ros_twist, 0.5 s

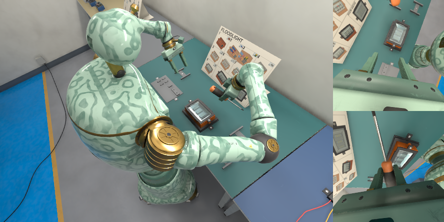R 457 -63 172, -20 41 -89, -87 -49 -3, 29. L 380 183 240, 9 -49 -87, -98 -19 0, 58. Base. Camera 36 -443 855, 17 57 -81, 84 -51 -18

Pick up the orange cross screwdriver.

right_twist: {linear: {x: -0.087, y: 0.098, z: 0.047}, angular: {x: 0.41, y: 0.16, z: -0.92}}
right_gripper: {position: 0.000}
left_twist: {linear: {x: 0.051, y: -0.205, z: 0.045}, angular: {x: -0.43, y: -0.07, z: -0.32}}
left_gripper: {position: 0.058}
cmd_vel: {linear: {x: 0.000, y: 0.000}, angular: {z: 0.000}}
